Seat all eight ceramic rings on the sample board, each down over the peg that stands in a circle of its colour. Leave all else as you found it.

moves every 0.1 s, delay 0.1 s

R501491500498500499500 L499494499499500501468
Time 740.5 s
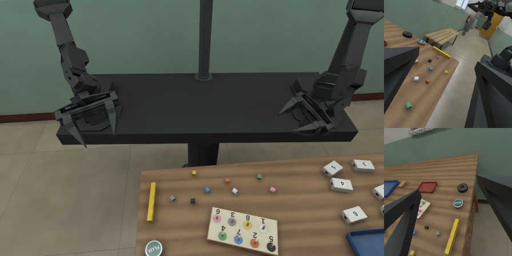C547 R451606335544531416411501454066 L570628373408513464462483591066

L494497498499503499500
L486501497499507497500
R501491500 L474506496497515492500
L462511497495524487500
L454516498490533480500
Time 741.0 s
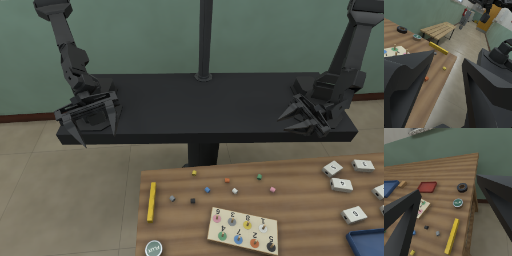C547 R450606335543531415411501455066 L567631372406519472469485594034

L450520498484541473500
L448522498477545468500
L448524497471547465500
L449524496465547464500
L450524494460546464500
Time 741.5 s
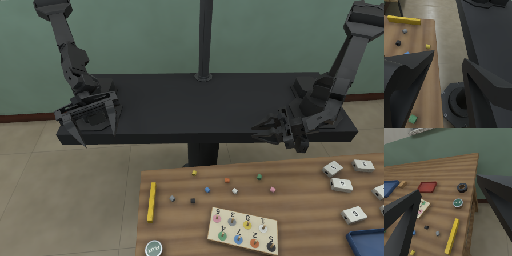C547 R450606335543531415411501455066 L548641373417554515523508597034

L450523492455543464500
L450523490451540466500
L449521489449537468500
L448519488447535471500
L448517487445533473500
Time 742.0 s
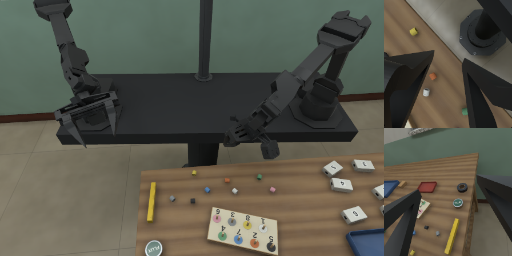C547 R450606335543531415411501455066 L530654371464593505579528555034

L447517486444532476500
L448515486446531479500
L451514486449529482500
L457511487456525486500
L465508489463521489500
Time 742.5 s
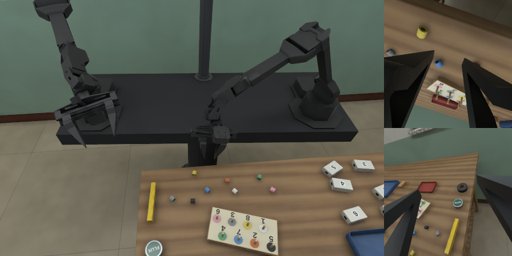C547 R450606335543531415411501455066 L513666367487585450599515500034

L476506491473516492500
L486506493482511494500
L493502495490507496500
L496498497
L496495499
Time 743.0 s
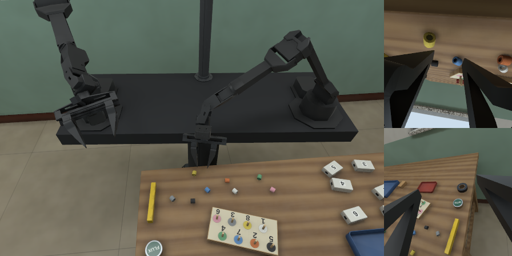C547 R450606335543531415411501455066 L507672365485569429598500480034

hold
hold
L492493498498501503500
L486493493498501505500
L481495490498502506500
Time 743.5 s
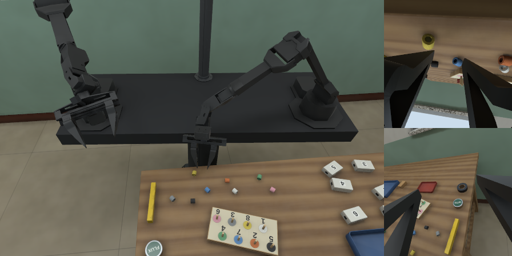C547 R450606335543531415411501455066 L507673365485569429598499479034

L477496489497503507500
L478498489497502507500
L481499490498502506500
L485497493
L487494495
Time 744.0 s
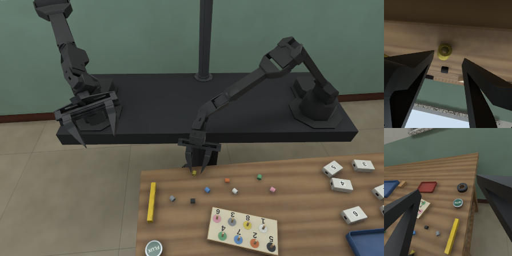C547 R450606335543531415411501455066 L501677363480567429597503475034

L490492496498501504500
hold
hold
hold
L495488497
L496484498499500502500
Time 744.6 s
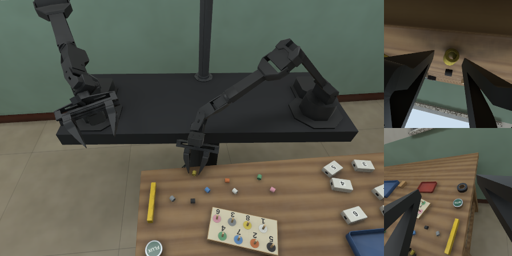C547 R450606335543531415411501455066 L500678362478566429597504474034

L497481499500501501500
L498483500
L498485500500501501500
L497484499
hold
hold
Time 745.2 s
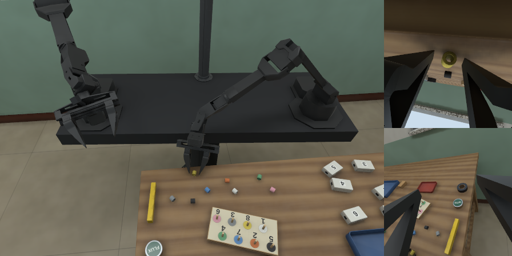C547 R450606335543531415411501455066 L500678363479568429596502473034

L497484498499500502466
hold
hold
L496483498
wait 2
L498474497501497507500
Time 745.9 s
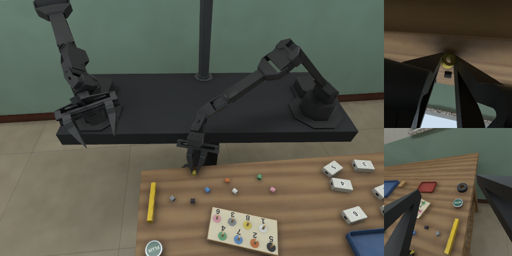C547 R450606335543531415411501455066 L500678363479568430596501473014

L500464494503493513500
L505451488508487522500
L511441479512480530500
L520442469517472538500
L528448461521466543500
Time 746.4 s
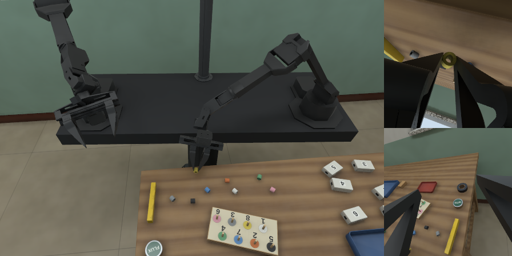C547 R450606335543531415411501455066 L503671361476571434597522489014

L533456456524462546500
L536462454525461547500
L537466453526459546500
L537469453526459546500
L537472453526458545500
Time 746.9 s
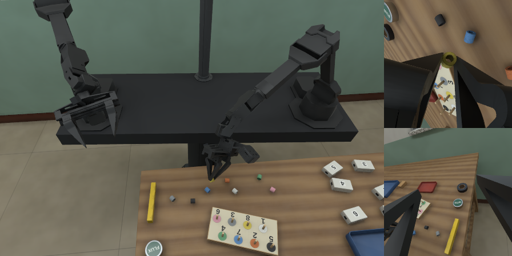C547 R450606335543531415411501455066 L516662345466576444559563550014

L537474452526458545500
L538478451527458545500
L540482451527458544500
L539488453527460541500
L537493457526462538500
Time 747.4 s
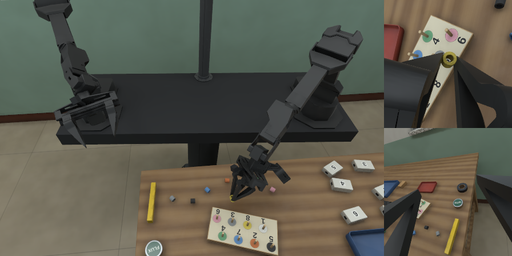C547 R450606335543531415411501455066 L532661327454575451485547587014

L529494463523468533500
L522497470520474527500
L514503480515482519500
L508504489509489512500
L503501493504494507500
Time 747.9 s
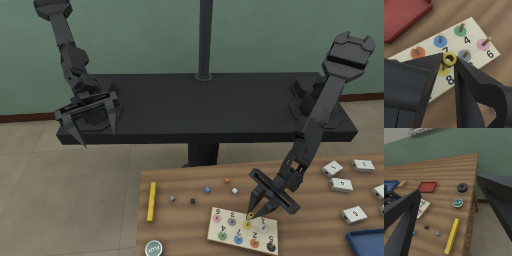C547 R450606335543531415411501455066 L543663316446571454442508581014

L500497496
hold
hold
L500496497
L499498498499500501500
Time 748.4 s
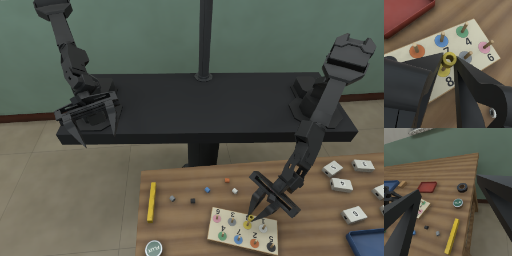C547 R450606335543531415411501455066 L543665315445570455439503579014

L498501498
L498502499
L499502499499500500500
L499500499
hold
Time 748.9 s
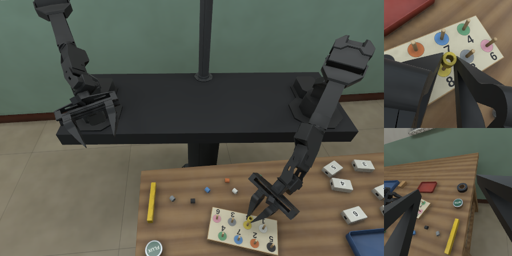C547 R450606335543531415411501455066 L543667315445570455439503580014

L498496499
hold
hold
L498496500500501500500
L498499501
L498501500
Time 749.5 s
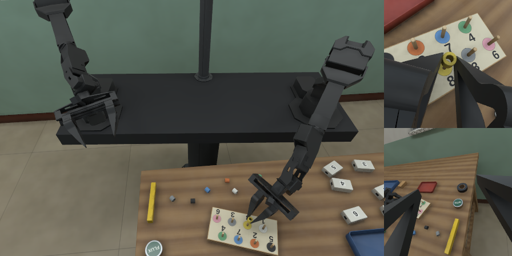C547 R450606335543531415411501455066 L543668315445571456440503580014

L498502498
L498505497
L498508497
L499511498
L499508497
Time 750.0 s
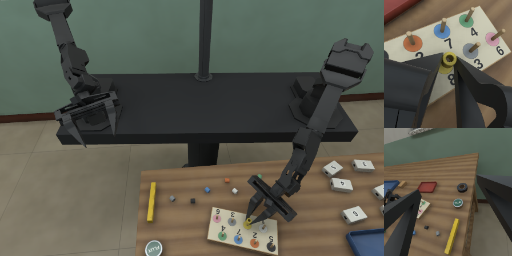C547 R450606335543531415411501455066 L543672316445572457441503580014

L499505498
L499502498500499500500
L499499498
hold
hold
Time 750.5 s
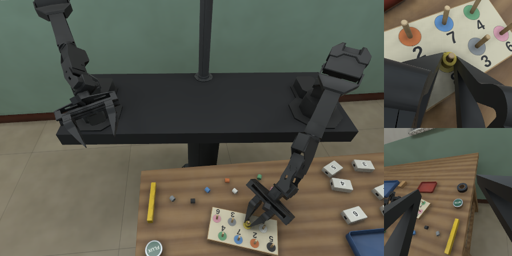C547 R450606335543531415411501455066 L543676316446572457440503580014

L497486496498500502500
hold
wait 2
L497486495497500502512
hold
hold
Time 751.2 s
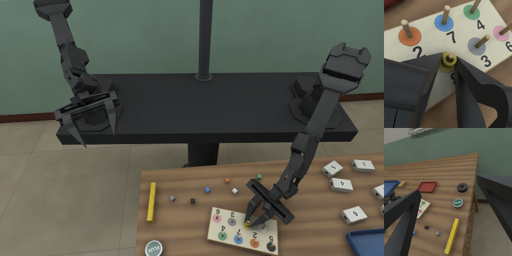C547 R450606335543531415411501455066 L543676316446572457440502580025

hold
L497482496497501500500
L494470496493504498500
L493457499488510495500
L494444505481519489500
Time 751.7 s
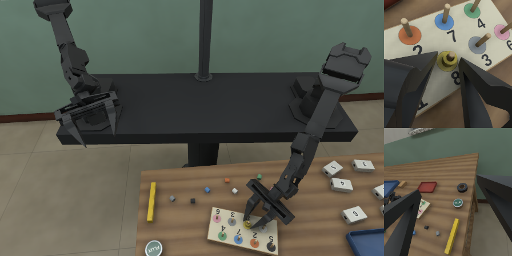C547 R450606335543531415411501455066 L543677316447573457441503580026

L498439514475527481508
L504447527470535473500
L509457538466541467500
L511465545464546465500
L513471548463548464500
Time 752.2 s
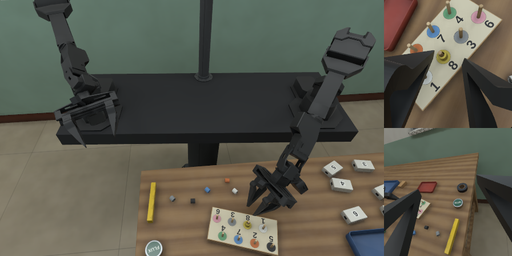C547 R450606335543531415411501455066 L545664323452575455479540589034

L514478549464549465500
L514483549465547467500
L512488546468544470500
L510491543471540473500
L509494539474537474500
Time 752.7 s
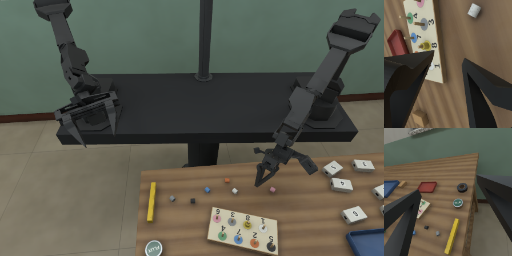C547 R450606335543531415411501455066 L552661342459576450555565553034

L509498536475535475500
L509500534475534475500
L510505532475534474500
L511512531473536471500
L510518526473535470500
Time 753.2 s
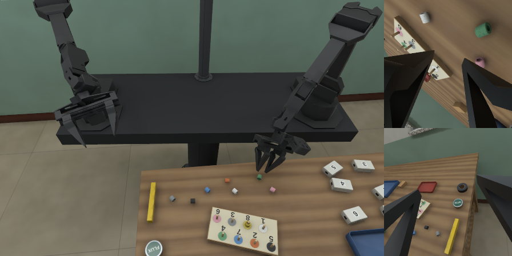C547 R450606335543531415411501455066 L557664356462575445588547502034

L506520518475532473500
L501519508479525478500
L496513500485517486500
L493506496490510492500
L493501497494506497500
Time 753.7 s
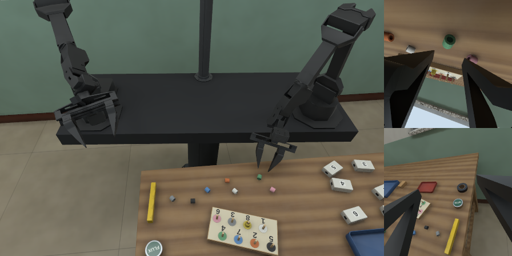C547 R450606335543531415411501455066 L560673363465570438591509459034

hold
hold
L494494498
L494495497
L493499494498499502500
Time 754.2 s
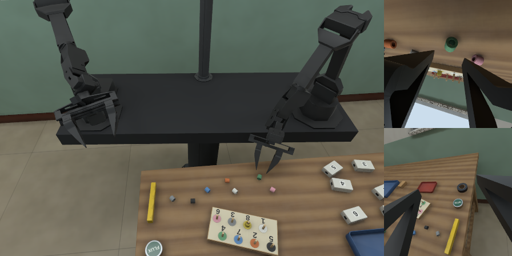C547 R450606335543531415411501455066 L559674362464569437589504454034

L492503491498497502500
L491506489498497502500
L490507490498497502500
L491505491
L492501493
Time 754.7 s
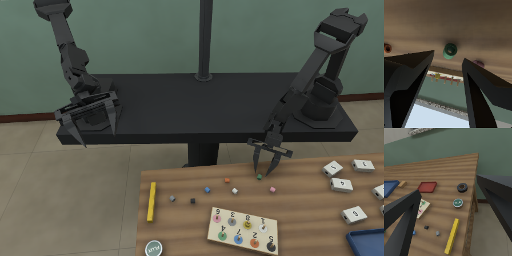C547 R450606335543531415411501455066 L559678361466569436590503457034

hold
L493495495
hold
L494494496499500502466
hold
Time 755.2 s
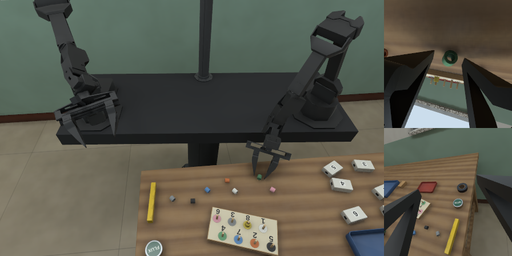C547 R450606335543531415411501455066 L558680360467569435590503457034

hold
hold
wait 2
L494481494500497506500
L492469491503493511500
L488455485509486519500
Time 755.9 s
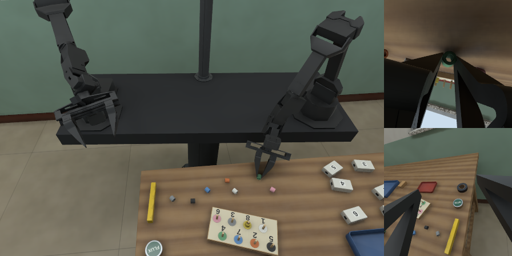C547 R450606335543531415411501455066 L558680360467570436591505458014

L482447477514480525500
L478452471518475529500
L475461467520473530500
L474468465521471531500
L473473462521469531500
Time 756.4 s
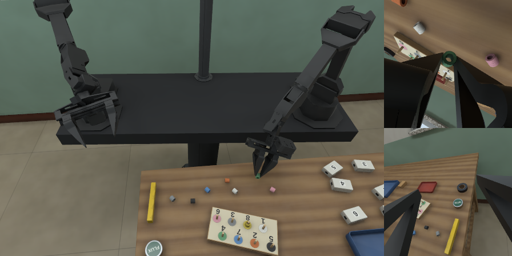C547 R450606335543531415411501455066 L553667353464573443592537488014

L474480461522466530500
L473483458524463531500
L471483454527459533500
L469483450529454536500
L467484447531452539500
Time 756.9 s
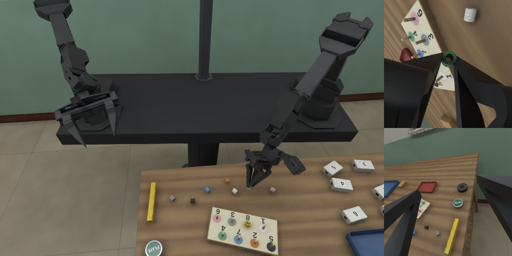C547 R450606335543531415411501455066 L543663339461576449565562543014

L466485447532451540500
L465487446531452540500
L466488447531453539500
L468490450529457537500
L471491455526462533500
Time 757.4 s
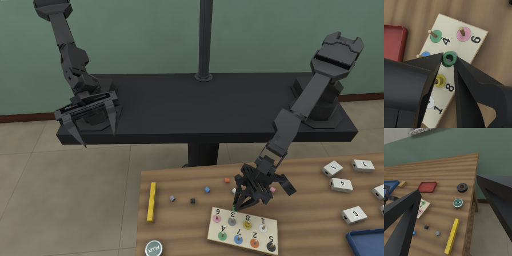C547 R450606335543531415411501455066 L531662320454577456487544589014

L477493461522468528500
L482494469517475523500
L488495477511483516500
L492493484505490511500
L495490489501495507500
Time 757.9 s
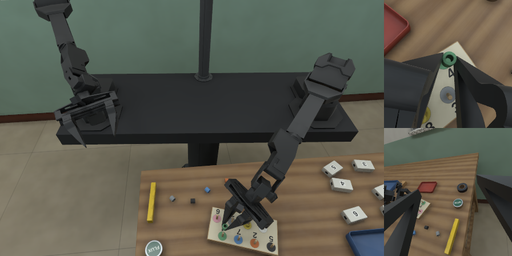C547 R450606335543531415411501455066 L524666309447574459446508584014

hold
hold
hold
L498488492
L498492493498498502500
L498494493
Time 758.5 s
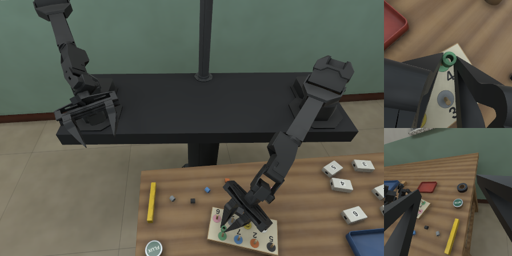C547 R450606335543531415411501455066 L523667309446574459443504582014

L498494494498498502500
L497493494
L497495494
L497499495
L497504496
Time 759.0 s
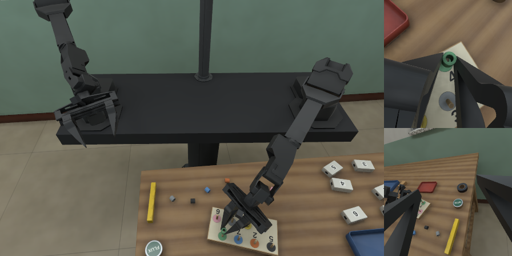C547 R450606335543531415411501455066 L523669308447574458442504581014

L498507496
L497505496498500501500
L498501496
L498498497
hold
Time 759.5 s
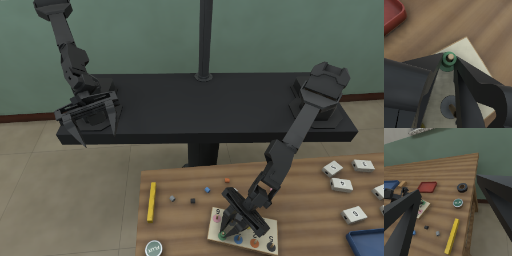C547 R450606335543531415411501455066 L523675308447574458442504581014

hold
hold
L498491497498500501512
hold
hold
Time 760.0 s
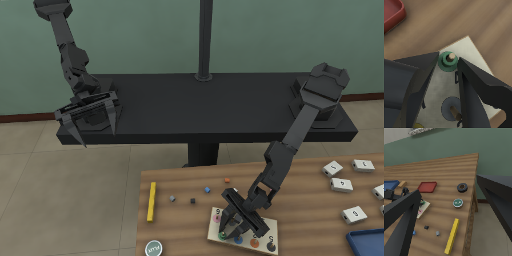C547 R450606335543531415411501455066 L523676308447574458442505581026

hold
L497487497
L494470497494502499500
L492452498490504495500
L493440507485509485500
L495433518480514475508
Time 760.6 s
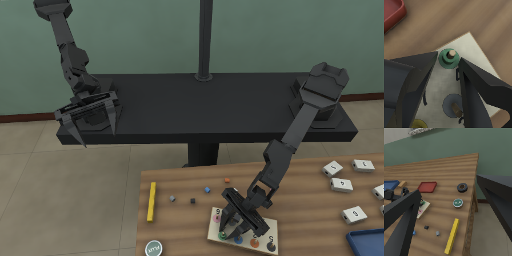C547 R450606335543531415411501455066 L524675308451576458444510582026

L497437532478522463500
L501449544477528453500
L506466552480533446500
L509477554482536443500
L511485553486536442500
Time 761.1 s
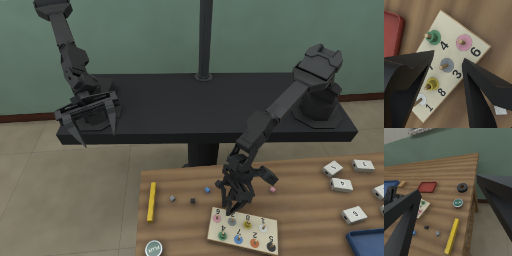C547 R450606335543531415411501455066 L525664323483585450493550587034

L512489551488534442500
L511493546492529444500
L509501540495524447500
L508510529499517454500
L506510516501512464500
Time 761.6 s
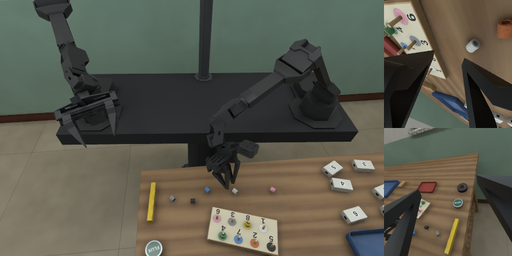C547 R450606335543531415411501455066 L531667343525576440565533568034

L505507504502506475500
L505503496501502485500
L502497493
hold
hold
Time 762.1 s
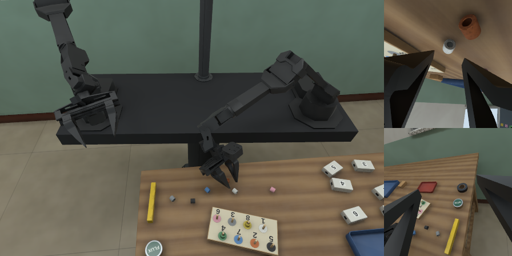C547 R450606335543531415411501455066 L534673346543568440577508564034

hold
L502497492499500501500
L505503490
L507508489499499500500
L509510489
L507507491
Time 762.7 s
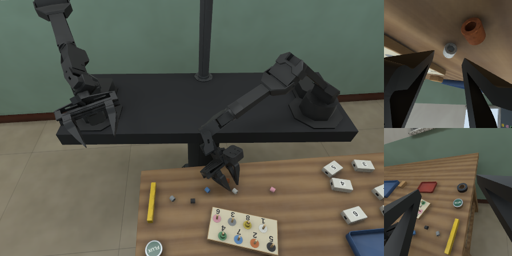C547 R450606335543531415411501455066 L535675344543568440577507564034

L504503493
L502499494
hold
hold
L500495496498499501466
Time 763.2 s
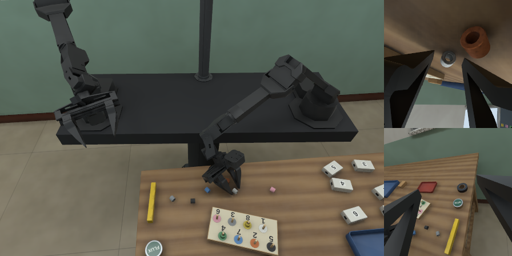C547 R450606335543531415411501455066 L536678343544568441577507564034

hold
L500494496
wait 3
L498480496498498508500
L497466495497496516500
L499453491497492529500
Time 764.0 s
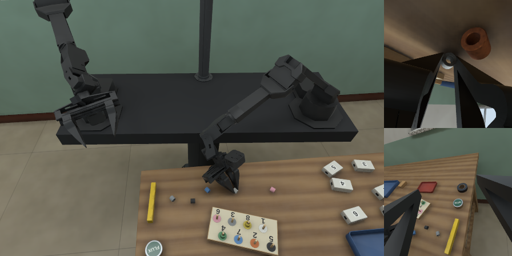C547 R450606335543531415411501455066 L536679343543568440576508564014

L501442485497488540500
L508443475500479551500
L516449466503471557500
L523458458505462560500
L527465454506457559500
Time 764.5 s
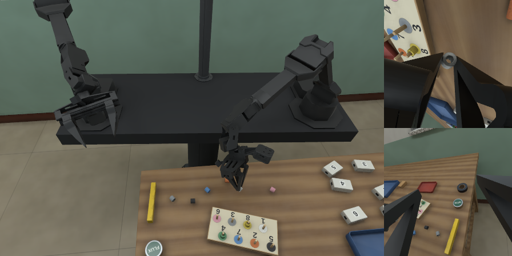C547 R450606335543531415411501455066 L538665337513585449543541580014

L526472453504455559500
L524476455502457559500
L520480460501464556500
L518482464501471552500
L516488470502477544500
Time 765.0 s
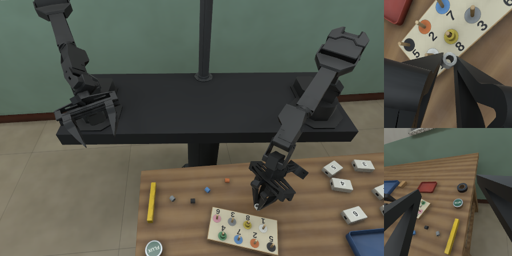C547 R450606335543531415411501455066 L549663321474585454461535585013

L515496476503482536500
L513503482505485528500
L509506488505488521500
L506509493506491515500
L503504496504494510500
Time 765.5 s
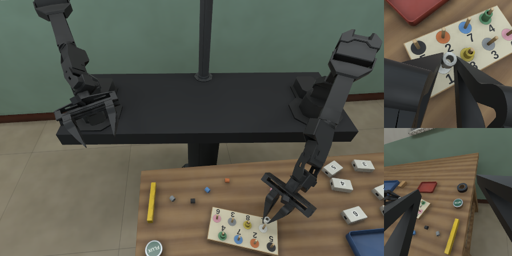C547 R450606335543531415411501455066 L554666313452573452436509577014

L501499497502496506500
hold
hold
L500499497
L499502496
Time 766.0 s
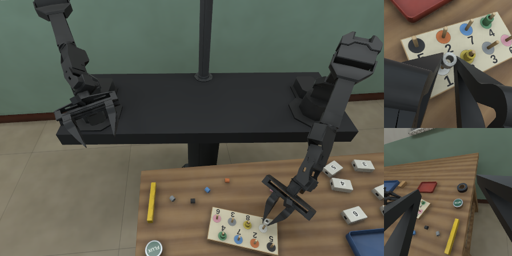C547 R450606335543531415411501455066 L554667313449571452433502574014

L499505496
L498505496
L498505495498500501500
L498506496
L498507496
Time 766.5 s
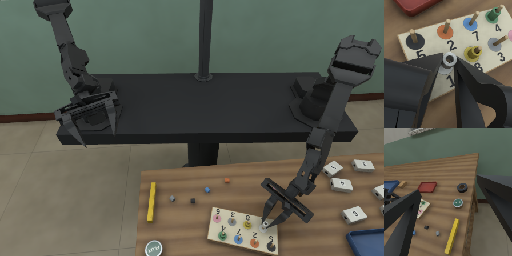C547 R450606335543531415411501455066 L554672313449572452433502575014

L498506496499499501500
L499505497
L498501497
L498498497
hold
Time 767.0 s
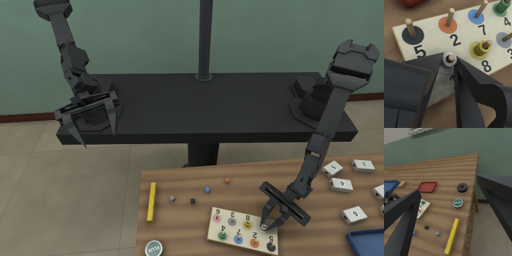C547 R450606335543531415411501455066 L554677313449572453433502574014

hold
hold
hold
L497487495498500502500
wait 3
L497487495
hold
hold
L498487495
L498487495497500501512
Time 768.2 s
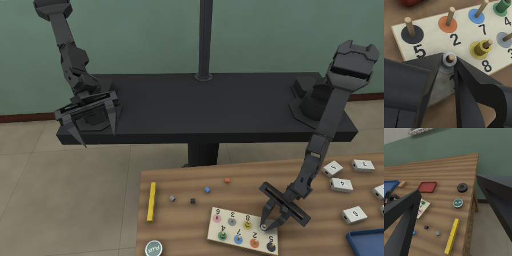C547 R450606335543531415411501455066 L554677313449572453433501574014

hold
hold
L497480494495503500500
L496468492492507499500
L492456493486515495500
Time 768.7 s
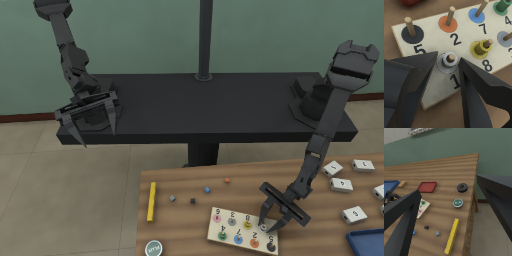C547 R450606335543531415411501455066 L554677313449572453434503575026

L486445495480525491508
L478443499472536486500
L469449506467545481500
L461459513464552479500
L455467518463555478500
